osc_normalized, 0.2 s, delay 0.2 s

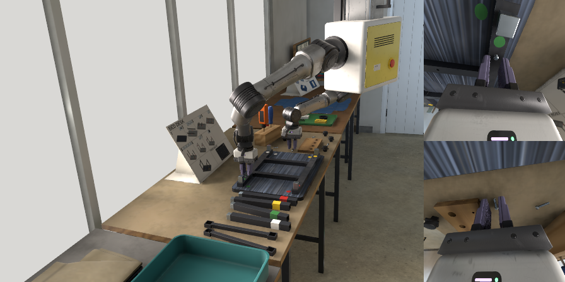R 381 -5 31, 0 0 -100, 89 46 0, 18. L 289 427 56, 0 0 -100, 91 41 0, 20. Base. Camera -881 1548 754, 74 -59 -32, -64 -76 -8

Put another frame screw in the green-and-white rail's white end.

[-0.007, 0.019, 0.038, 0.000, 0.000, 0.000, 0.62, -0.001, -0.005, 0.005, 0.000, 0.000, 0.000, 0.58, 0.000, 0.000, 0.000]
